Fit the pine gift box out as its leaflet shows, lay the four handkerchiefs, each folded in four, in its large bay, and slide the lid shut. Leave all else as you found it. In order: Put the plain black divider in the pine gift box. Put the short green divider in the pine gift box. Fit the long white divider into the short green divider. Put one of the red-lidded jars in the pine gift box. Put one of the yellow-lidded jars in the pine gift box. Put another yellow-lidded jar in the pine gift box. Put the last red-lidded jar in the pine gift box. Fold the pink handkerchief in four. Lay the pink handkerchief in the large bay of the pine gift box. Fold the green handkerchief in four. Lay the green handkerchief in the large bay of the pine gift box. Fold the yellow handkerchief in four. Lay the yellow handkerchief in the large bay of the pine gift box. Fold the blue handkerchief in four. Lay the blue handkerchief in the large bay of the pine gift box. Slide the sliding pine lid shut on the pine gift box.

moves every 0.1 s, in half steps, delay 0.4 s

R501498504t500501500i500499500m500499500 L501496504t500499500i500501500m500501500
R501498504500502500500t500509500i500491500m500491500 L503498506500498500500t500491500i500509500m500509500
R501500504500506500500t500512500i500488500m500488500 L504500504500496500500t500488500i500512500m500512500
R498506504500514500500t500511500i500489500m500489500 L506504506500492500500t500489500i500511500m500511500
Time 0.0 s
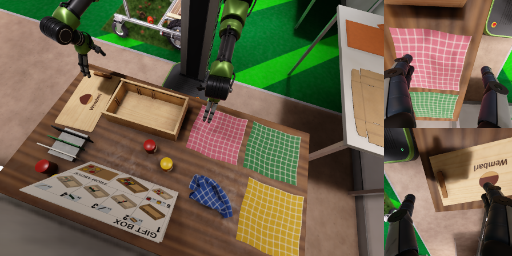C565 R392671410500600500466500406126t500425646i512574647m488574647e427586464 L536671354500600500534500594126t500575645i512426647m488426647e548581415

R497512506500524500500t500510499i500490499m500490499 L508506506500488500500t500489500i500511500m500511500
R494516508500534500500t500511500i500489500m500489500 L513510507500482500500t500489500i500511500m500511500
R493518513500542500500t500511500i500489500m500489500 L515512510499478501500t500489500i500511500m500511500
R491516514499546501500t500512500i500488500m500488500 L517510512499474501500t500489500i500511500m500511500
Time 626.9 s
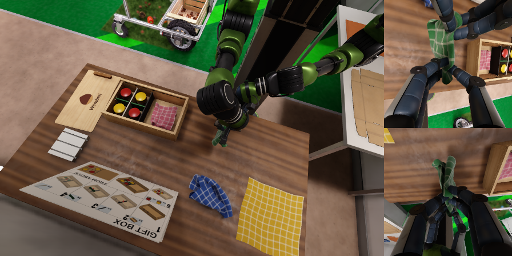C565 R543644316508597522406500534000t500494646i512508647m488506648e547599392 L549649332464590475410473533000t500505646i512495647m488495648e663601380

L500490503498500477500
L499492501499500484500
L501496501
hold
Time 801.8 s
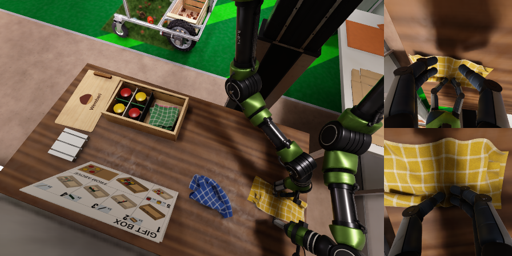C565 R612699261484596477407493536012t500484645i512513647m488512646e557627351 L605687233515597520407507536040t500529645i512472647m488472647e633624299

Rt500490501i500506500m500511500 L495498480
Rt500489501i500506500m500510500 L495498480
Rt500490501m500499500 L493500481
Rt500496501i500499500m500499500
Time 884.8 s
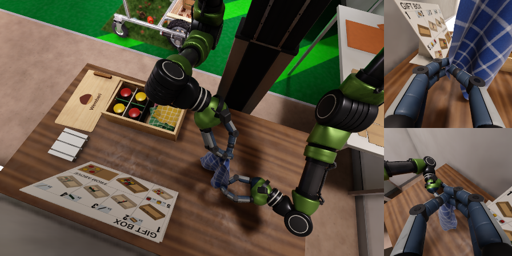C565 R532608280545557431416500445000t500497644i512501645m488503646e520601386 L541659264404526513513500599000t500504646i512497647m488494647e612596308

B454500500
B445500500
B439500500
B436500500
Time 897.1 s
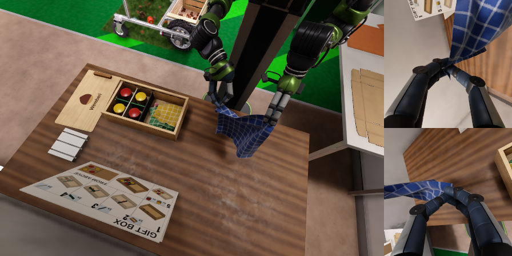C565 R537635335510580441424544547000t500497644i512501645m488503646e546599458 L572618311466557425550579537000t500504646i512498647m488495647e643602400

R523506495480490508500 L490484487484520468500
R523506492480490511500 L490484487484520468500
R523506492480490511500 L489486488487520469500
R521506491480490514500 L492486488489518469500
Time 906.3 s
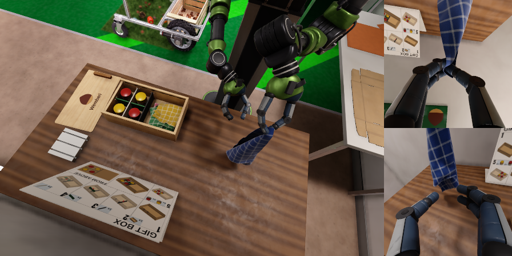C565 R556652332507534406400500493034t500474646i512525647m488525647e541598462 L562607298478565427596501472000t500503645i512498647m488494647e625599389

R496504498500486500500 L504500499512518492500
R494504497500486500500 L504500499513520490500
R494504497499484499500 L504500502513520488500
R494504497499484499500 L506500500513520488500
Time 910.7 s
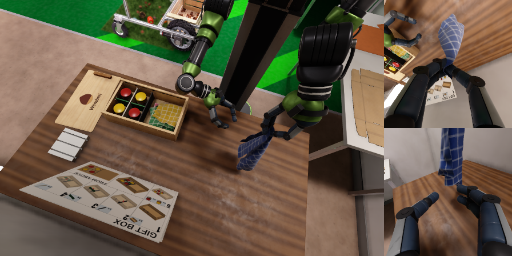C565 R550657328559531425421500439034t500474646i512525647m488525647e535601429 L565610297478597489549501413000t500503645i512498647m488494647e620596376

hold
hold
hold
hold
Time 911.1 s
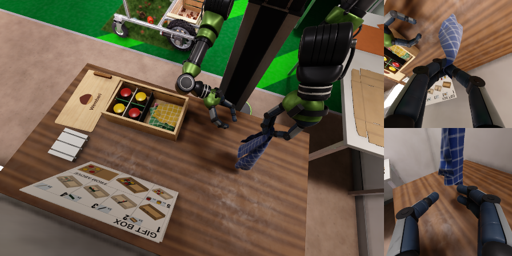C565 R550657328559531425421500439034t500474646i512525647m488525647e535601429 L565610297478597489549501413000t500503645i512498647m488494647e620596376

hold
L501498501499498501500
L501498501496494504500
L503498503493488510500
L503496503488482514500
L503496503485476519500
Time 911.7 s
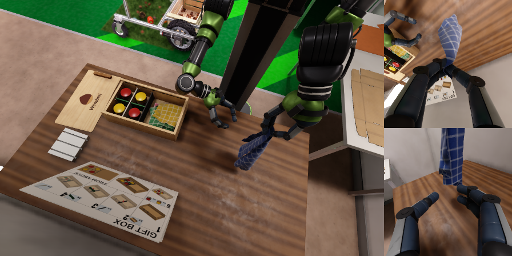C565 R550657328559531425421500439034t500474646i512525647m488525647e535601429 L565610297478597489549501413000t500503645i512498647m488494647e620596376

L503494503482472522500
L503496503481470524500
L503496503481468524500
L503496503481468524500
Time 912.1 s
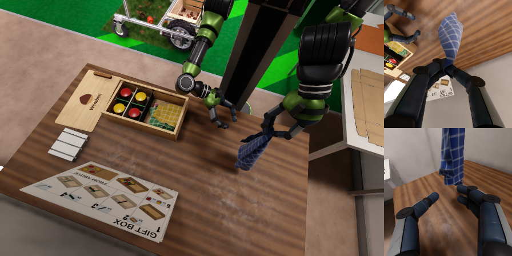C565 R550657328559531425421500439034t500474646i512525647m488525647e535601429 L565610297475596484554500416000t500503645i512498647m488494647e622596377

L503496503480468525500
L503496503481468526500
L503498503481468526500
L503496503481468526500
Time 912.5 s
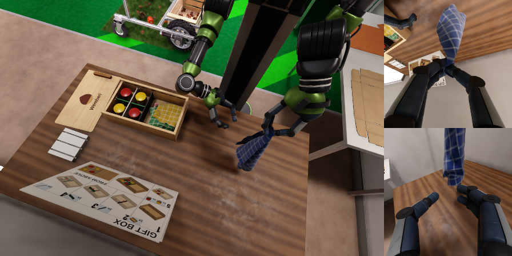C565 R550657328559531425421500439034t500474646i512525647m488525647e535601429 L565609297467589470567499426000t500503645i512498647m488494647e625598382

L500498503481468524500
L500498503481468524500
L500498503481468524500
L503498503484468526500
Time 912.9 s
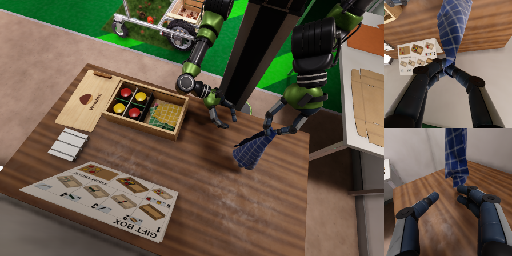C565 R550657328559531425421500439034t500474646i512525647m488525647e535601429 L565608296462580454579503439000t500503645i512497647m488494647e629600387

L501498501487470529500
L503498500492472532500
L503498500498474535500
L503498500500476538500
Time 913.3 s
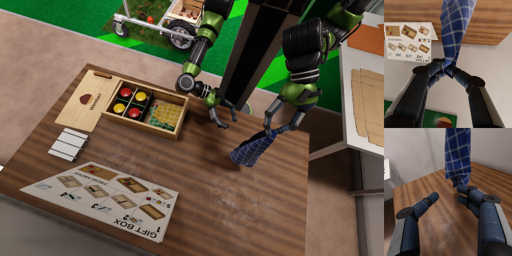C565 R550657328559531425421500439034t500474646i512525647m488525647e535601429 L565608296461569439588509454000t500503645i512497648m488495647e632600391

L503498500503476538500
L504498499503476538500
L503498500500476538500
L503498500500478538500
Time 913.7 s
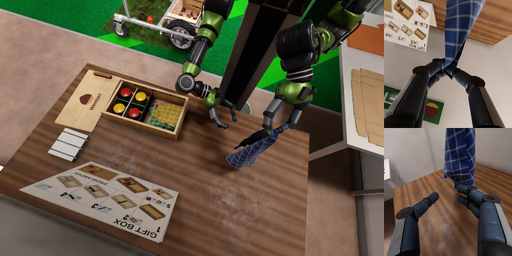C565 R550657328559531425421500439034t500474646i512525647m488525647e535601429 L565608296461558428592523469000t500503645i512497648m488495647e633601392

L503500500500478538500
L503500500502478540500
L503500500502478540500
L503500500503478538500
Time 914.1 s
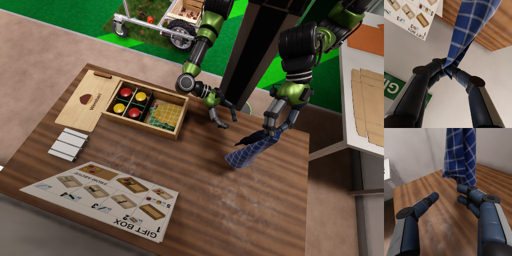C565 R550657328559531425421500439034t500474646i512525647m488525647e535601429 L565607295460550424588543482000t500503645i512497648m488495647e634601393

L503500500503478538500
L503500500505480540500
L503498500506482541500
L503498500507484543500
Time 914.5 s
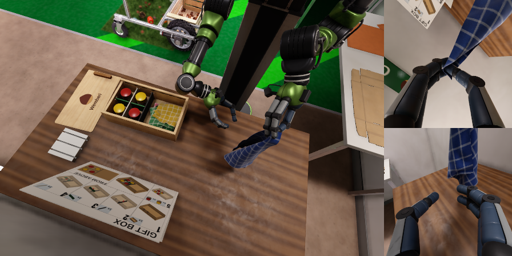C565 R550657328559531425421500439034t500474646i512525647m488525647e535601429 L565607295460542419578562493000t500503645i512497648m488495647e636601395

L504500502509484541500
L501500501506484541500
L501500501506482541500
L503498500506482541500
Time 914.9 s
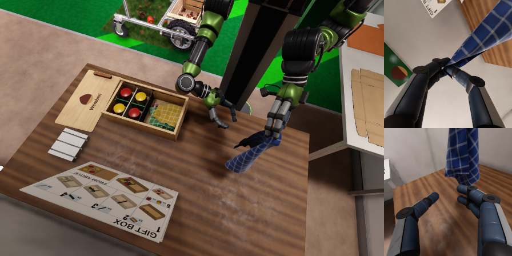C565 R550657328559531425421500439034t500474646i512525647m488525647e535601429 L565607294461535415563578503000t500503645i512497648m488495647e638601396

L503500500509484541500
L503500500508484540500
L501500501506484541500
L501498501506486538500
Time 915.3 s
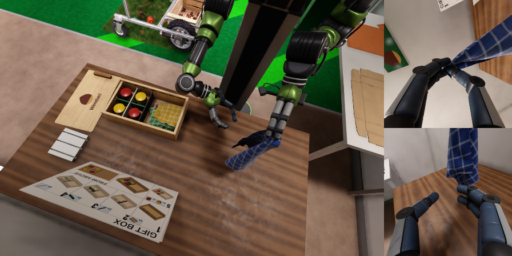C565 R550657328559531425421500439034t500474646i512525647m488525647e535601429 L566607294462529412542590512000t500503645i512497648m488495647e640601397

L503498503505488534500
L503500503505490526500
L501500501502492517500
L501498501501496510500
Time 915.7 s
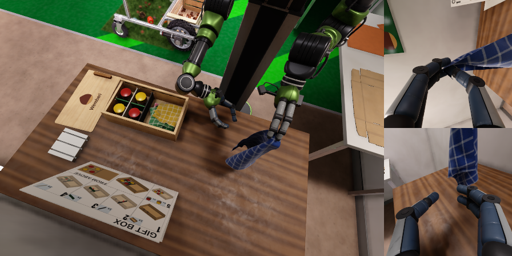C565 R550657328559531425421500439034t500474646i512525647m488525647e535601429 L566607294464524410518596519000t500503645i512497648m488495647e641602399

hold
hold
hold
hold
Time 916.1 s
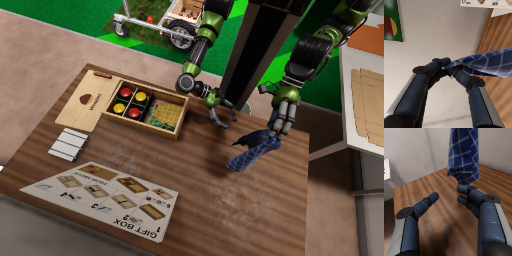C565 R550657328559531425421500439034t500474646i512525647m488525647e535601429 L566607294467521408501597522000t500503645i512497648m488495647e643602400

hold
hold
hold
hold
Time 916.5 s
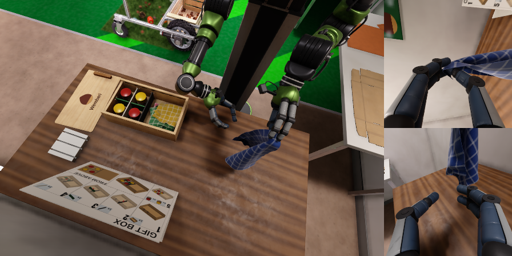C565 R550657328559531425421500439034t500474646i512525647m488525647e535601429 L566607294467521408499597522000t500503645i512497648m488495647e643602400

hold
hold
hold
hold
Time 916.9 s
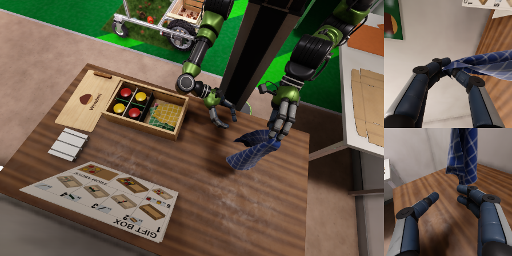C565 R550657328559531425421500439034t500474646i512525647m488525647e535601429 L566607294467521408499597522000t500503645i512497648m488495647e643602400

hold
hold
hold
hold
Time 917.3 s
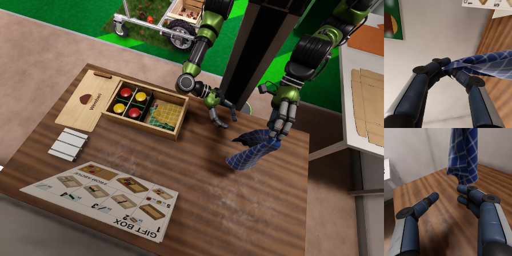C565 R550657328559531425421500439034t500474646i512525647m488525647e535601429 L566607294467521408499597522000t500503645i512497648m488495647e643602400

hold
hold
hold
hold
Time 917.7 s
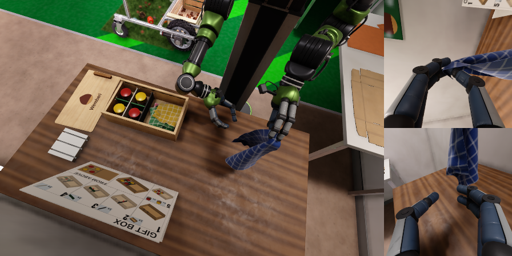C565 R550657328559531425421500439034t500474646i512525647m488525647e535601429 L566607294467521408499597522000t500503645i512497648m488495647e643602400

hold
hold
hold
hold
hold
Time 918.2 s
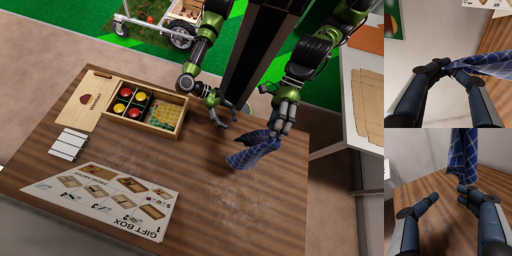C565 R550657328559531425421500439034t500474646i512525647m488525647e535601429 L566607294467521408499597522000t500503645i512497648m488495647e643602400

hold
hold
R499496499500498500500
R494494494500496500500
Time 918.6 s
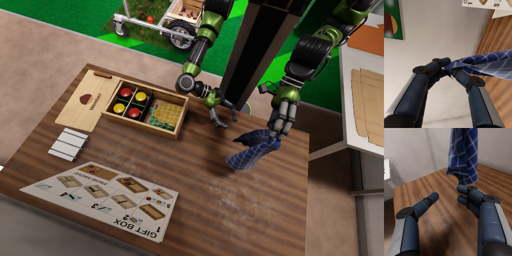C565 R550657328559531425421500439034t500474646i512525647m488525647e535601429 L566607294467521408499597522000t500503645i512497648m488495647e643602400

R489490486499492499500
R482488478499488499500
R477482470497484500500
R473480465497482500500
R475480463497482500500
R481482463499484499500
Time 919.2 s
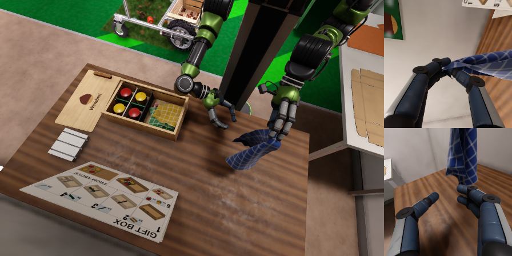C565 R549656326561531427423501436034t500474646i512525647m488525647e534601427 L566607294467521408499597522000t500503645i512497648m488495647e643602400

R490486463499486499500
R495488466499488499500
R498490469499490499500
R499490473499492499500 Lt500477486
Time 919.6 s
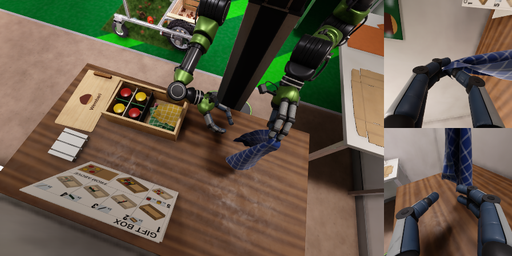C565 R545653320568529432429500429034t500474646i512525647m488525647e529599417 L566607294467521408499597522000t500503645i512497648m488495647e643602400

R500492480
R500494486500496500500
hold
hold
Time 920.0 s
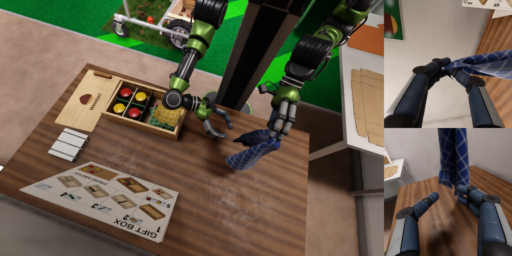C565 R544652315573528437434500425034t500474646i512525647m488525647e524595406 L566607294467521408499597522000t500503645i512497648m488495647e643602401

hold
hold
L501500501
hold
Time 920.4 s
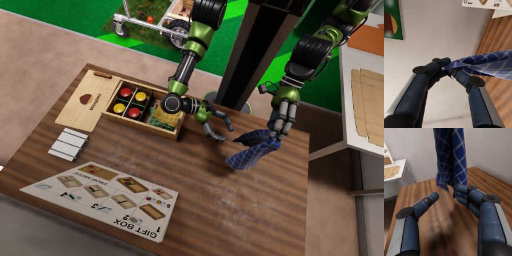C565 R544651312574527439436500423034t500474646i512525647m488525647e522593401 L566607294467521408499597522000t500503645i512497648m488495647e643602401

R503500500
R506500500
R509500497500498500500
R513502496500496500500
R519504493500494500500
R523508492500492500500
R524506488499492501500
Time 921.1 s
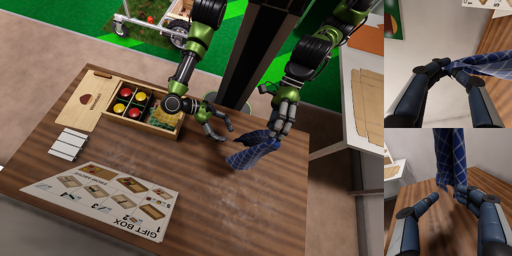C565 R544651312574528439436500423034t500474646i512525647m488525647e522593401 L566607294467521408499597522000t500503645i512497648m488495647e643602401

R526508486499492501500
R526508486500492500500
R527508488500492500500
R526506489500492500500
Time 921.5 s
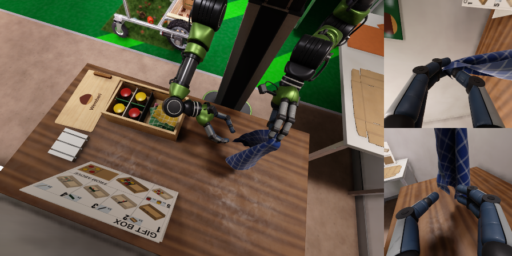C565 R546652311576527441438500421034t500474646i512525647m488525647e522591397 L566607294467521408499597522000t500503645i512497648m488495647e643602401

R524506491500492500500
R519504493
R513500496501496501500
R508500500e491466459
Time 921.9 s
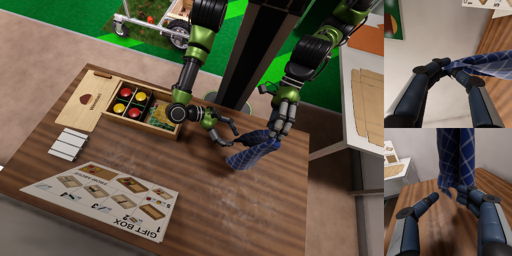C565 R550654308578527444442500419034t500474646i512525647m488525647e521587390 L566607294467521408499597522000t500503645i512497648m488495647e643602401

hold
hold
hold
hold
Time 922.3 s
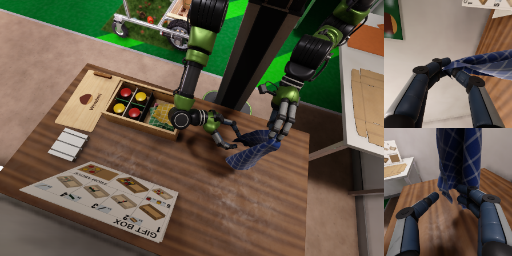C565 R554655306580527447445500417034t500474646i512525647m488525647e520580381 L566607293467521408499597522000t500503645i512497648m488495647e643602401

hold
hold
hold
hold
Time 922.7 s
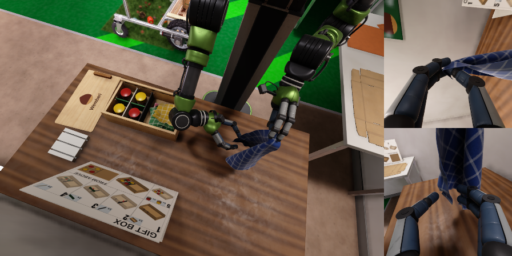C565 R554655306581528448445500416034t500474646i512525647m488525647e519577377 L566607294467521408499597522000t500503645i512497648m488495647e643602401

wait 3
R501494504t500502500i500498500m500498500e503512511
R501492504t500506500i500495500m500495500e506522524
R500490506i500495500e509530530
R500490506t500506500i500495500m500495500e508526528
R500492506t500506500i500495500m500495500e504516518
Rt500506500i500495500m500495500e501508507
Rt500506500i500495500m500495500
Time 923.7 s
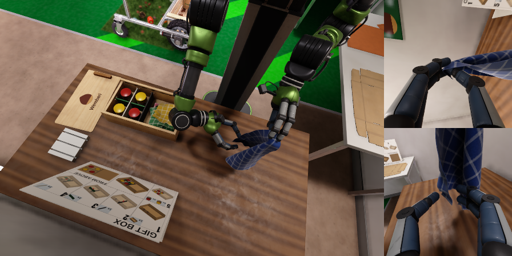C565 R554655306580528448445500416031t500476646i512523647m488523647e519578379 L566607293467521408499597522000t500503645i512497648m488495647e643601401

Rt500506500i500494500m500495500
Rt500506500i500494500m500495500
Rt500506500i500494500m500495500
Rt500506500i500494500m500495500
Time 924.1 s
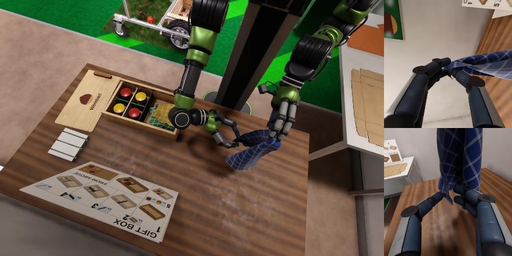C565 R554654307580528448445500416017t500483646i512517647m488517647e521582383 L566607294467521408499597522000t500503645i512497648m488495647e643601401

Rt500506500i500494500m500495500
Rt500506500i500494500m500495500
Rt500505500i500494500m500495500
Ri500493499m500494500
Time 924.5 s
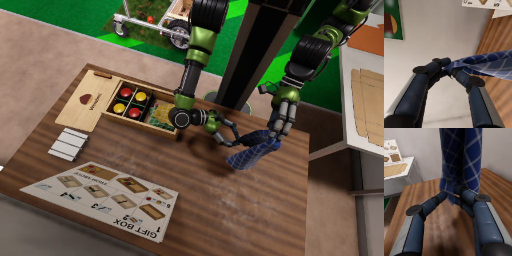C565 R554654306581528448445500416004t500490646i512511647m488512647e521582383 L566607294467521408499597522000t500503645i512497648m488495647e643601401

Rt500503498m500494499
Rt500508497i500492497m500495498
Rt500517491i500486493m500489494
Rt500525486i500480490m500483491
